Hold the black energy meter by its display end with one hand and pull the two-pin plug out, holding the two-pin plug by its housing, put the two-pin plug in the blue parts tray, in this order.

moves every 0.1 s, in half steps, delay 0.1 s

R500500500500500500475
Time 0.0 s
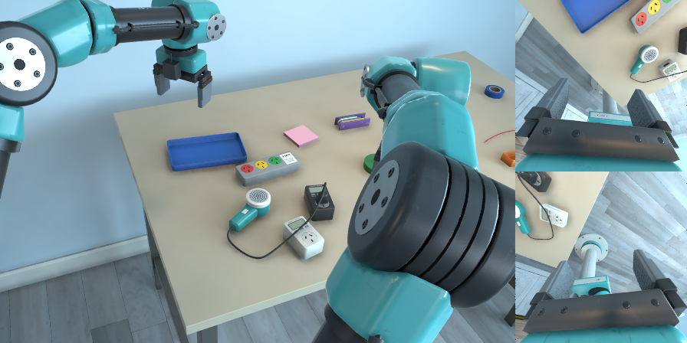C541 R576641410500600501591500458094 L470644482500600500590500457094

R498502509503496500500
R494504523508490499463
R486514543517482498500
R479526565528472497500
R475542580534468496500
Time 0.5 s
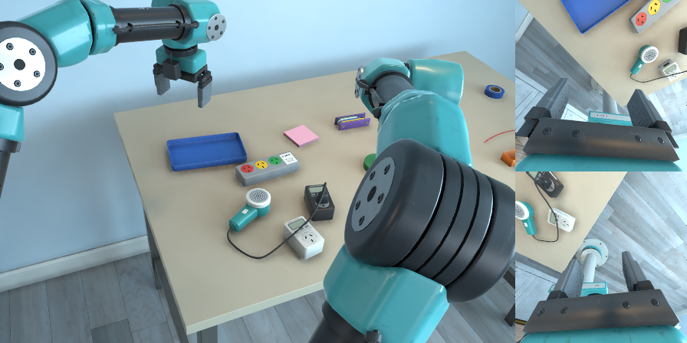C541 R573644419501599513596503471054 L470644482500600500590500457094

R474556581534466496500
R476568575531468496500
R477576571531470496500
R479584565528472497500
R480588558525474497500
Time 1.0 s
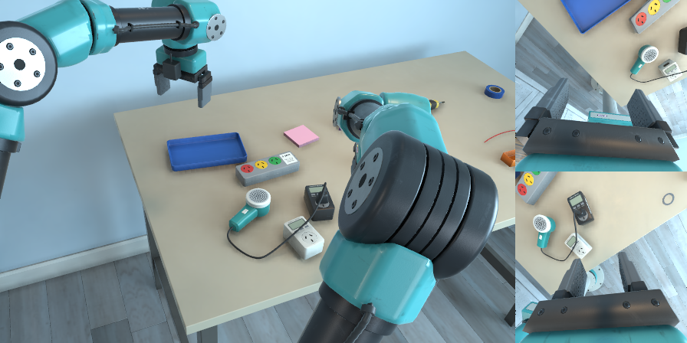C541 R566663439496592540600504501053 L470644482500600500590500457094

R482588552524478499500
R483590550522478497500
R486580543520482498500
R489560530514488498500
R494538518508492499500
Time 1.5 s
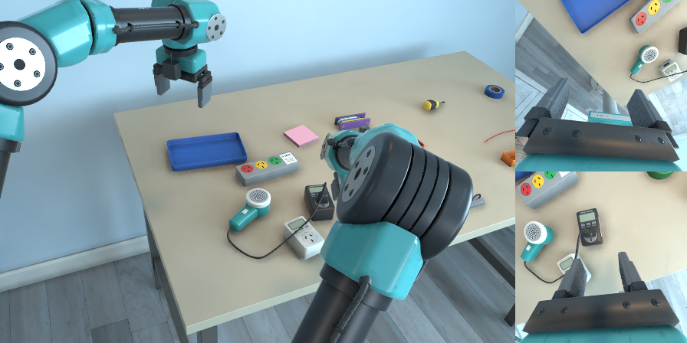C541 R562684451490583554598500519053 L470644482500600500590500457094

R497518508
R500506503
hold
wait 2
R498510503
R498524506
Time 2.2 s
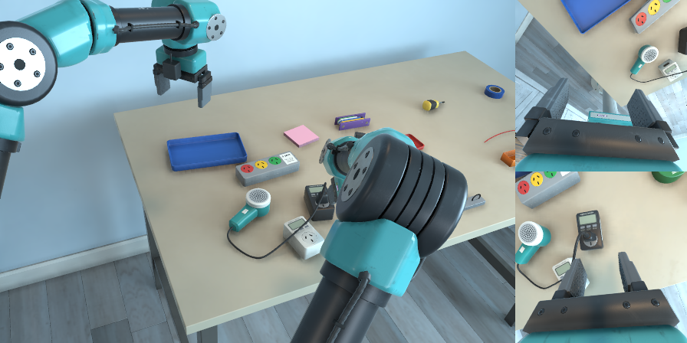C541 R562686452489582555598500520053 L470644482500600500590500457094

R494542511
R489550517500498500496
R480546525
R472536532500500500494
R467522535
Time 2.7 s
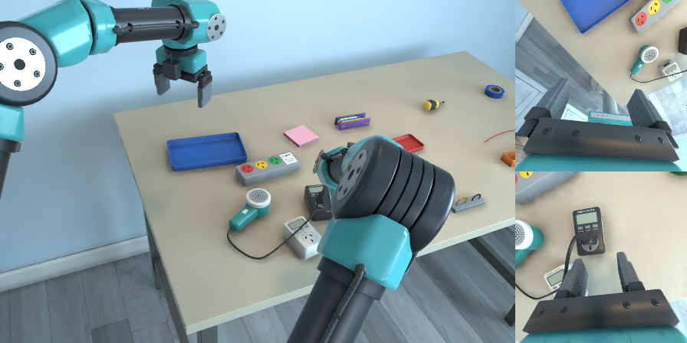C541 R559698457488583555598500521046 L470644482500600500590500457094

R471512536
R480508535
R488508534
R492508529
R494508526500500500497
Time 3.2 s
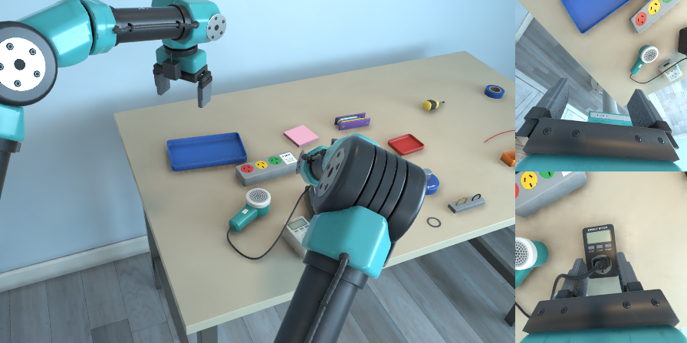C541 R553701466488583555598500521046 L470644482500600500590500457094

R496506518
R500504510
R501504506
hold
hold
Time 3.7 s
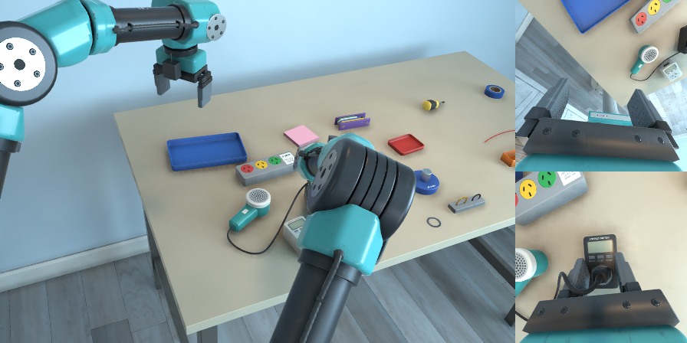C541 R552702470488583555598500521043 L470644482500600500590500457094

R500498500
R499492502500502500500
R498492503500506500500
R498498506500510500500
R498506506
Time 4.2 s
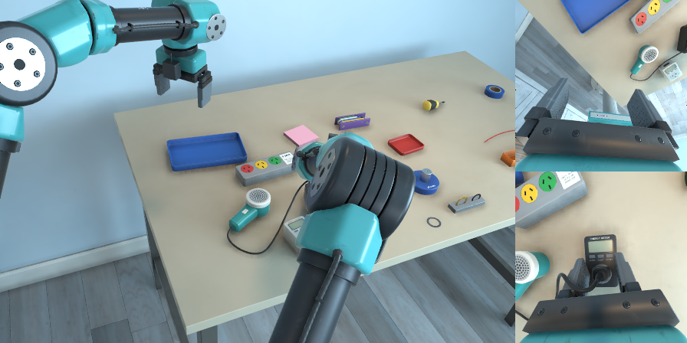C541 R552701470490583556599500517043 L470644482500600500590500457094

R499510502
R500508500
hold
R500502500500500500460
R500502500500500500460
R500502500500500500460
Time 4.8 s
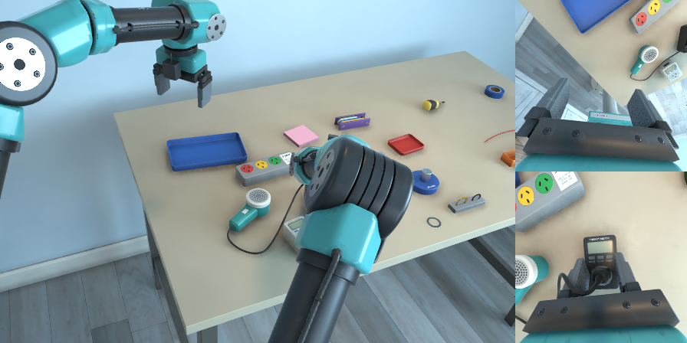C541 R552702471491582556599500516039 L470644482500600500590500457094

R500502500500500500465
hold
hold
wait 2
R501502498500494500500 L514502498496494499492
R502502494500488500500 L532504495490484497485
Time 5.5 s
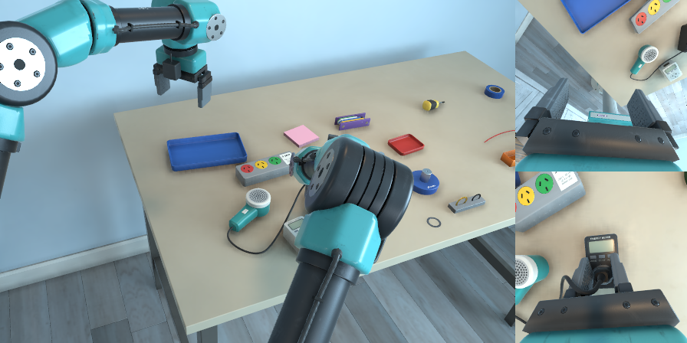C541 R552702471490582556598500518030 L471644482500600499591500459093

R503500492500478500500 L559508490482474496500
R505500491499468502500 L577512490475464496490
R506500489499464502500 L591522488471458495500
R504498488502462501500 L598530486469456494500
R504498488502462501500 L595538486469456494500
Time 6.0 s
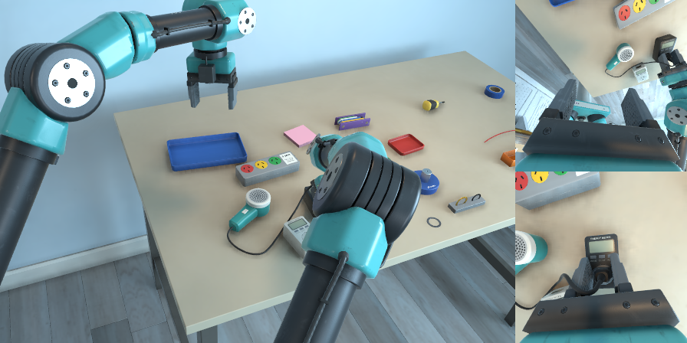C541 R553702468473582550588500548030 L495650479510596475599489498074

R507498491500462500500 L594546488469456494500
R506498489500462500500 L588552488469458494500
R506498489500462500500 L590558490472460493500
R506498489499466502500 L584562490474462494500
R506498492499472502500 L583566492475462493500
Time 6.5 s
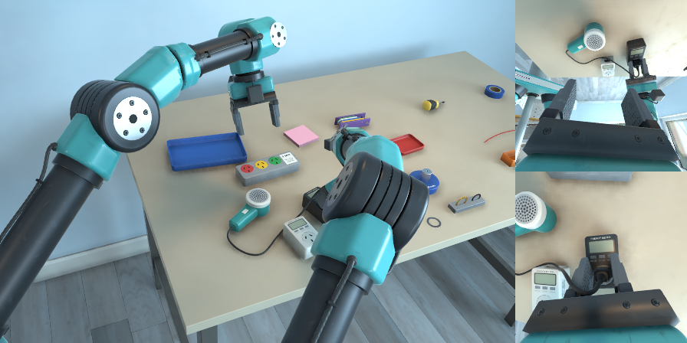C541 R554702465459583539569500572030 L517663476526587459593488535074

R504500495502480501500 L577572492475464493500
R502500497502490501500 L576572491477464494500
R501500498500496500500 L575576493478466495500
L571576495478468495500
L558572498481472495500
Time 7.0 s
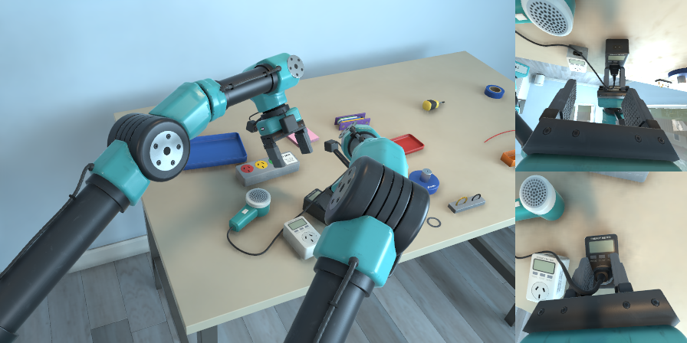C541 R555702464455582535561500579030 L538683474544576452576496564074

L550562499485476496500
L534542499491482495500
L518520499495490496500
L504506501
L502502501500500500500
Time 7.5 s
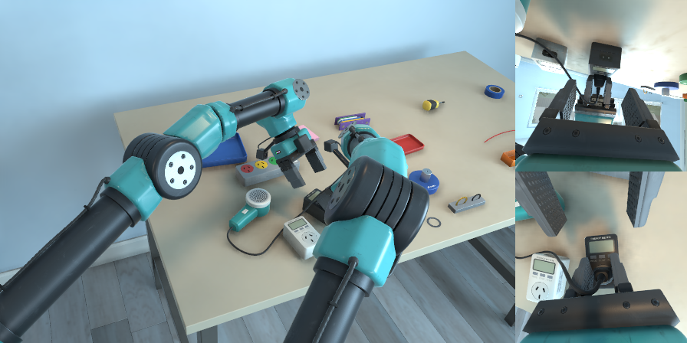C541 R555702464455582535561500579030 L546693473553570452567500574074

hold
hold
R500498500500500500514 L504510495
L509522492
L514538486
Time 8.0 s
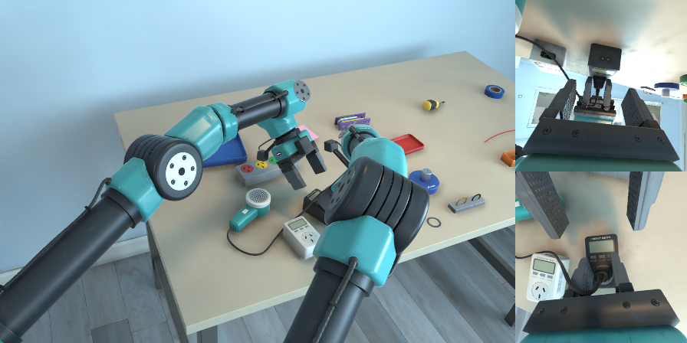C541 R555701464455582535561500579041 L547695472553571452567500574074

R500500500 L519550482
R500496500502502501500 L522554479
R499494502505504504500 L519548482500502500500
R499492502505506507500 L516536487
R500494503507508508500 L510528490
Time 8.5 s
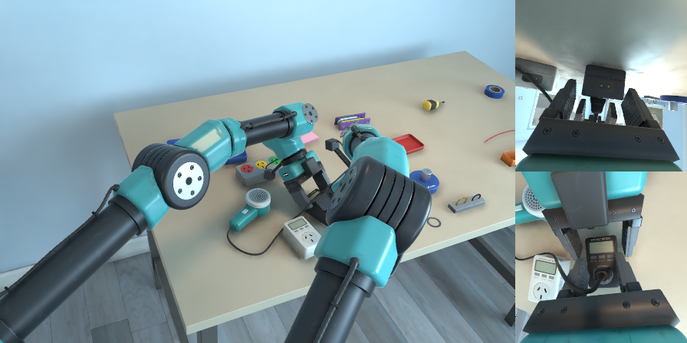C541 R555700465454580538564500577044 L552708468552571452568500573074

R500498503508508509500 L507512495
R499504502507506508500 L502506497
R499506502503504505500
R499506502
R499506502
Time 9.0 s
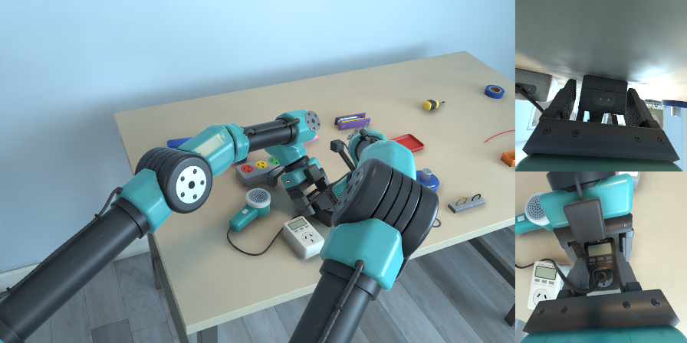C541 R555701465452576544567500574044 L553710467552571452568500573074

R500504500
R500504500
hold
hold
R498502499500500500460 L500500500500500500460
R500502500500500500460 L500500500500500500460
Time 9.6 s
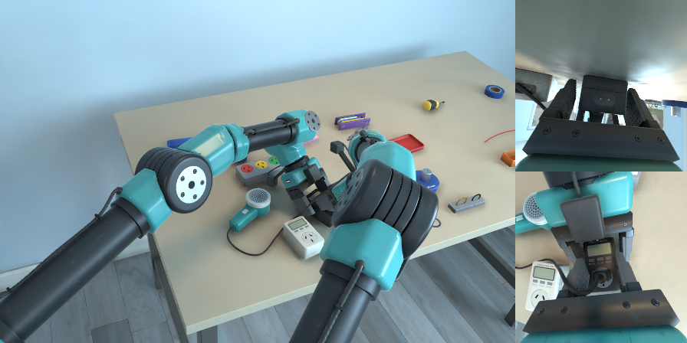C541 R555702465452576544567500574039 L553710467552571452568500573067

R500502500500500500461 L500500500500500500460
L500500500500500500460
L500500500500500500490
L500500500500500500490
L500500500500500500490
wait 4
L500504500
L501506498
R500500500 L502510497
R500496500 L504516495
R500492500 L504518495
R502486501 L505520494
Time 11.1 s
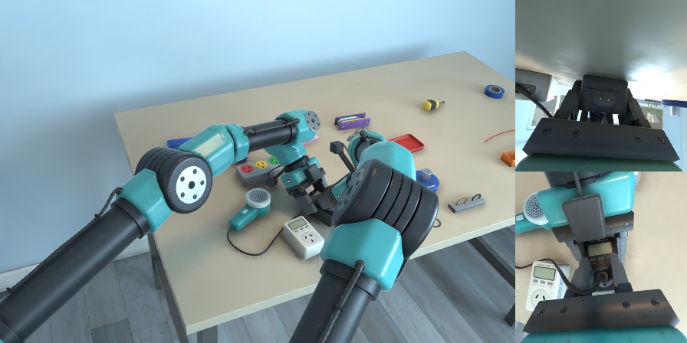C541 R555702465452576544567500574030 L553710467552570452568500574055

R503480500
R502476501500500500500 L504520495
R500474500
R500478500 L502518497
R500486500 L502512497
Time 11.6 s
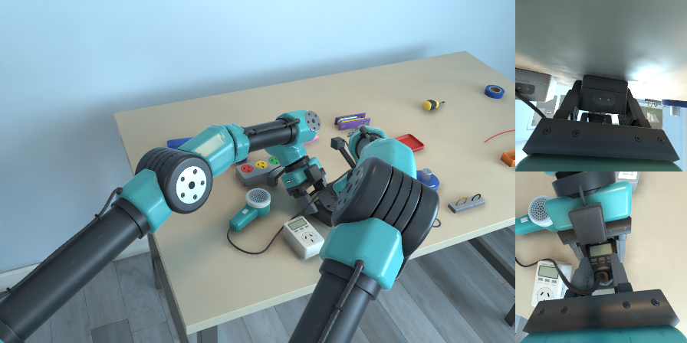C541 R555697465452576544567500574030 L553710467552571452568500574055

R500492500 L501506498
L498504499
L498502499
R500500500 L500500500
hold
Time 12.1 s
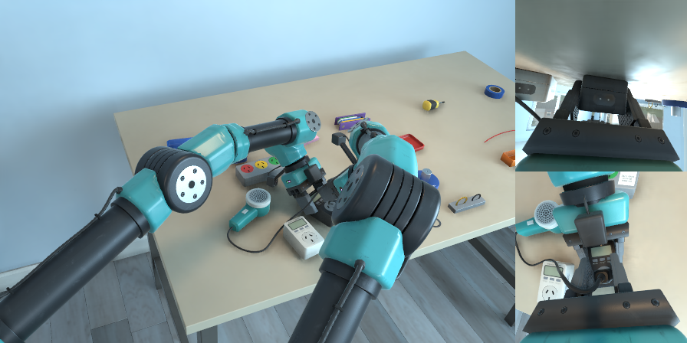C541 R555695465452576544567500574030 L553710467552571452568500574055

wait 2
R504496495500500500508 L500500500500500500508
R509490489
R515482481 L497500500502502501500
R517476475 L494500501503506502500
R517474472 L489502501507514508500
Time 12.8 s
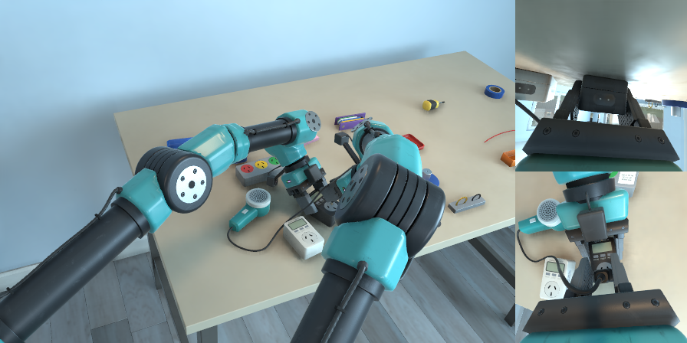C541 R558692461452576544568499574030 L552710467551571452569500572055

R511480476 L483504499511522512500
R506482482 L479504501516528512500
R500488487 L479504501517528514500
R497488490 L482504501514524511500
R496488492 L487502500511518509520
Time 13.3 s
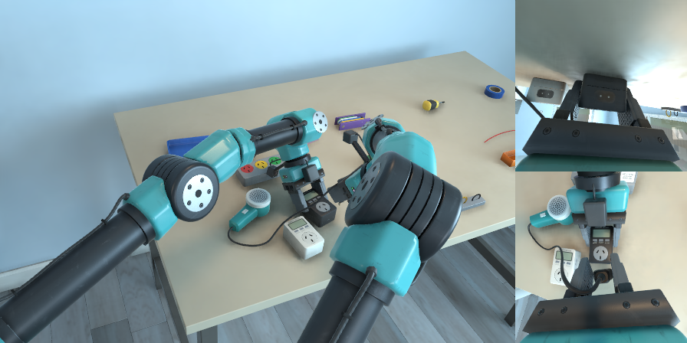C541 R559688457452576544567500574031 L547710467533581452583500556055

R496490492 L492502501508510503500
R495490491
R493490492 L499500502502500501500
R495490493
R496490492 L500500500
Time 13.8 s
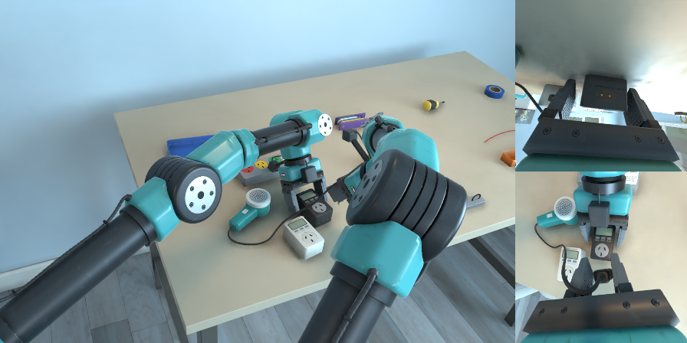C541 R558685454452576544567500574031 L546711467528584453586500551075

R496490492 L500496500
R496490492 L498484503503500502500
R493488492 L494470508509500505500
R495488491 L490454510514500508500
R496490492 L485444509517500511500
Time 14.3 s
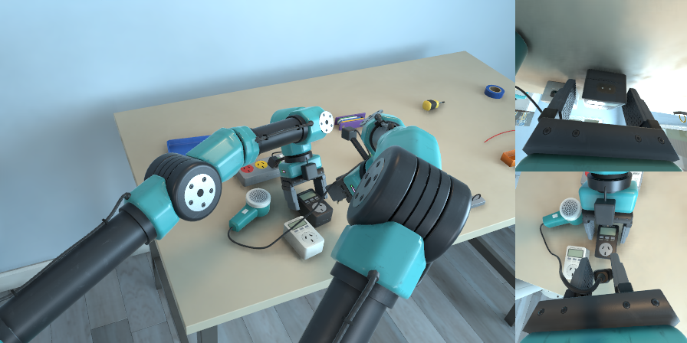C541 R556682452452576544567500574031 L545706468526587457586500551075

R496490492 L476436504523500513500
R492488494 L464436500524500514500
R483478499502492494500 L444434499524502514500
R473466509506482487500 L425442504521502512500
R458452520509472479500 L405446514514500508500
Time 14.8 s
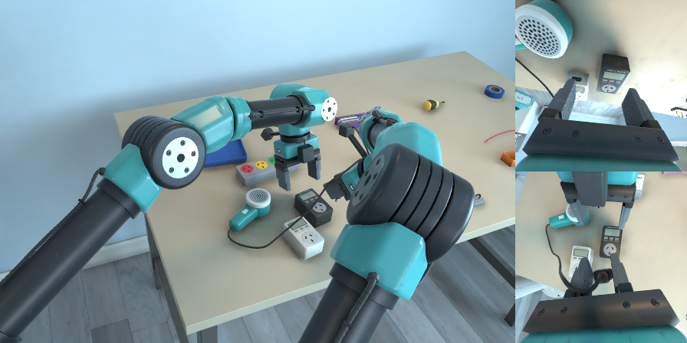C541 R552676451453577543562495578031 L532688469514597478586500551075

R444442532511462473500 L389448521508500506500
R436442541515454468500 L380454530505500504500
R435450543516452467500 L380456530503500502500
R433458546515452466500 L374458530503500502500
R434466545515454466500 L378462528505500504500
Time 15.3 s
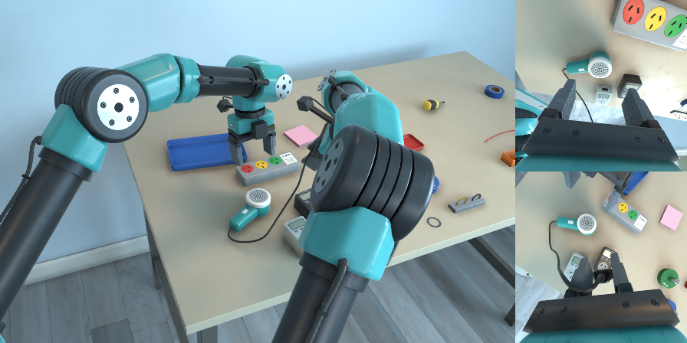C541 R537663461460584535525473593031 L503676476511598483586500551075

R434476547516454467500 L378466528505500504500
R433486552516454467500 L375466529505500504500
R435496553516454467500 L377470530503500502500
R434504555516452467500 L375470529503500502500
R432516556516454467500 L374474530505500504500
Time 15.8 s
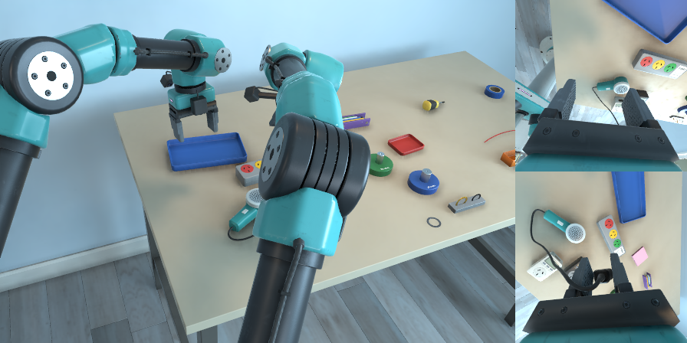C541 R519659474473590533473460588031 L469667483508599487586500551075

R434524557516454467500 L371476531505500504500
R436532559516454467500 L374478530505500504500
R433542562516452467500 L372480529505500504500
R433552562515454468500 L385486526503500502500
R435560563515456468500 L399488524503500502500
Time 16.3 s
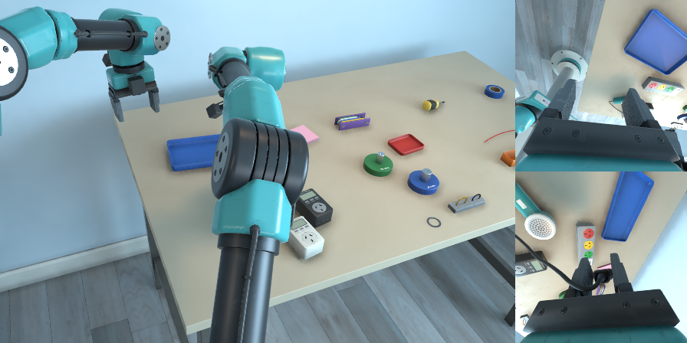C541 R499669492487592537423467555031 L431661492506599491586500551075

R440564560515458468500 L431492517503500502500
R441568558515458471500 L460496509
R442574561514460473500 L482498504
R447574557513464474500
R451576553513466477500
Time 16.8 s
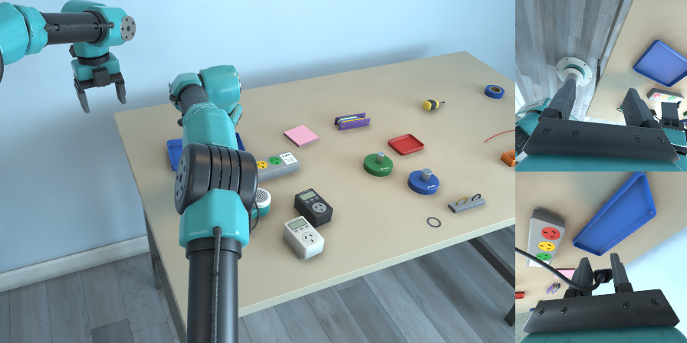C541 R484686507496589545403485521031 L421659494505600492586500551075

R454576548512470479500
R467574538509476482500
R479566524506484489500
R492554514
R496542505
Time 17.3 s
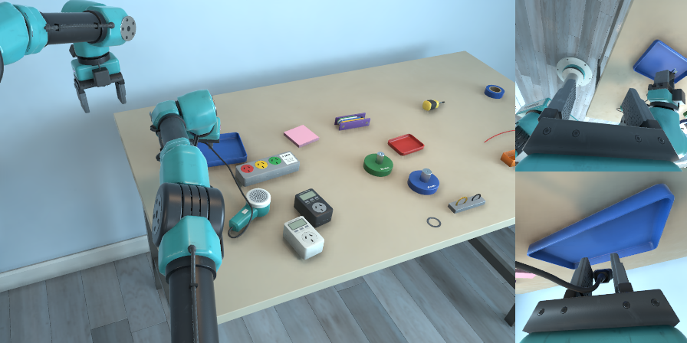C541 R475705517499586551400500498031 L421659494505600492586500551075

R502526501
R500516500
R500508500
hold
hold
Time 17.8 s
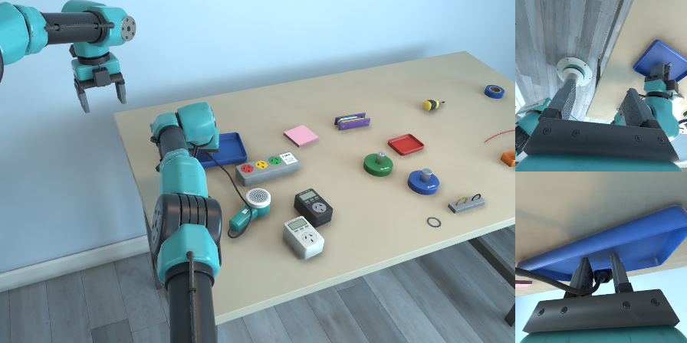C541 R475710517499586551400500498031 L421659494505600492586500551075

hold
R501500498501500498515
hold
hold
hold
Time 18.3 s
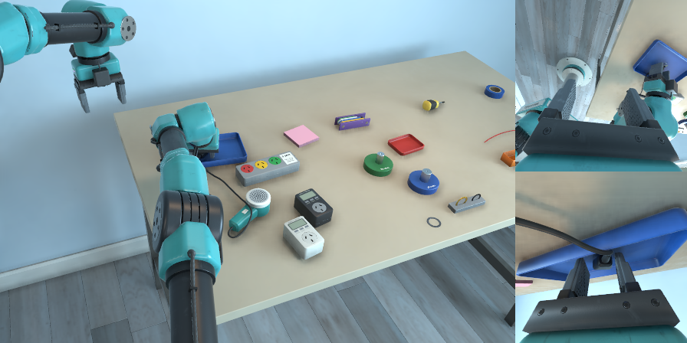C541 R475710517499586552400500498046 L421659494505600492586500551075

R500496497
R501488493
R500472484
R500458474
R502446466
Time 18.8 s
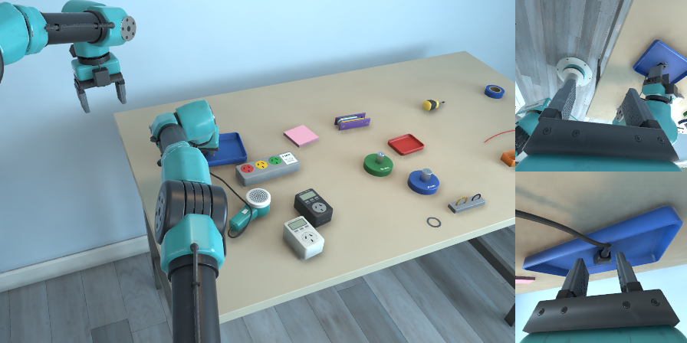C541 R475705514499585552400500498046 L421659494505600492586500551075

R502438458
R502428453
R503420448
R504428453
R503440461
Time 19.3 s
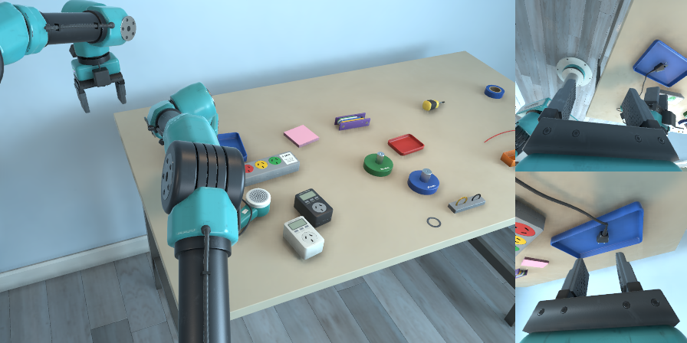C541 R476686501499585552400500498046 L421659494505600492586500551075

R503462474
R500482487
R500496497
R498498499
hold
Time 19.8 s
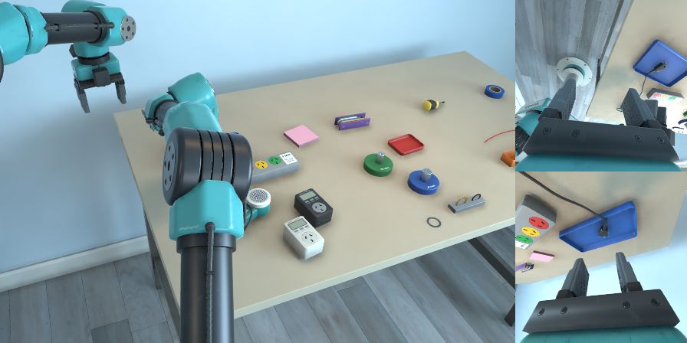C541 R476680497499586552400500498046 L421659494505600492586500551075

hold
hold
hold
hold
hold
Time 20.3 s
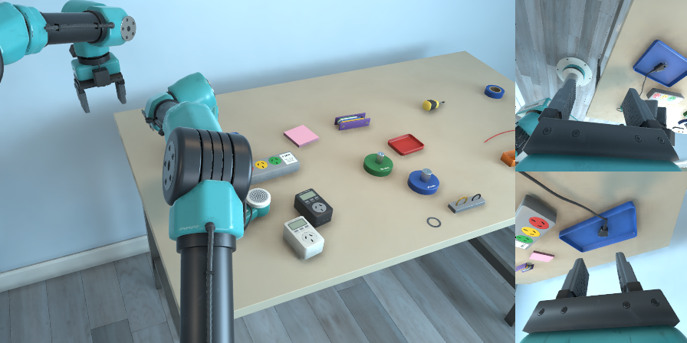C541 R476680497499586552400500498046 L421659494505600492586500551075

hold
hold
hold
hold
hold
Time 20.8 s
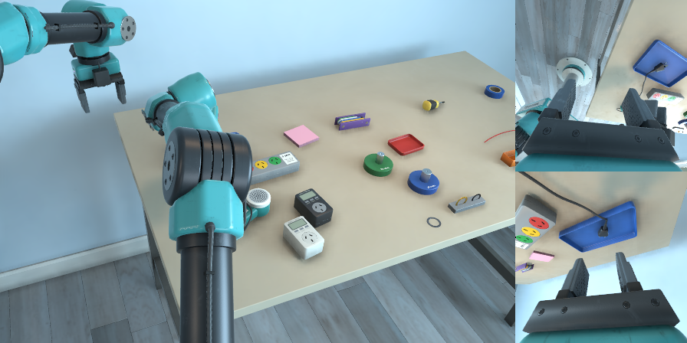C541 R476680497499586552400500498046 L421659494505600492586500551075

done
